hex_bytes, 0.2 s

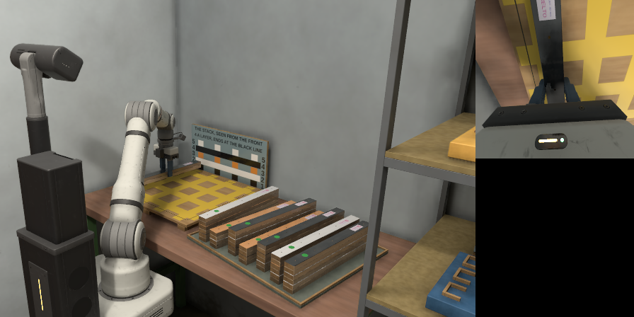R -292 619 1751, 0 100 -1, 75 -1 -66, 34. Base. Camera 694, 1 30 95, 100 -2 0

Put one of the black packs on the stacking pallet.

8117548737F88027FCFFF800800800
